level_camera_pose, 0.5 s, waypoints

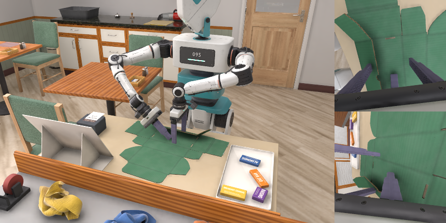R 1 829 1333, 67 65 -36, -58 76 29, 0. L 55 804 1313, 0 100 2, -43 2 -90, 115. Base. Camera 845, 0 45 89, 100 1 0
R500707583567565464442576529000 L514701578500600502457502410115 B500500500

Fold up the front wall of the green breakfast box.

R501711584566567466441574531000 L514701578498600496458496409115
